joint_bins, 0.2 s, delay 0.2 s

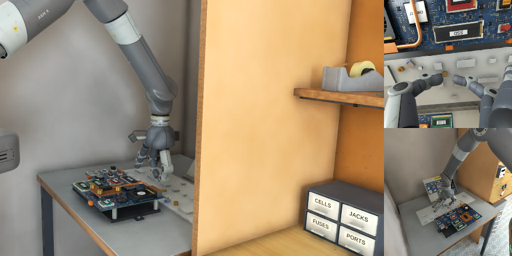R joints 17 44 -4 98 -7 44 -86, 592 -197 48, -1 0 -100, 64 77 0, 19, tips 0 -22 158, 30 125 157, 0 20 160, -30 124 157. Torso joints 779. Base. Camera -464 -777 437, 90 40 -18, 41 -91 4

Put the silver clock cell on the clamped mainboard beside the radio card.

128 129 127 127 129 128 127 32 128 128 128 128 128 128 128 128 128 128 128 128 128 128 128 128
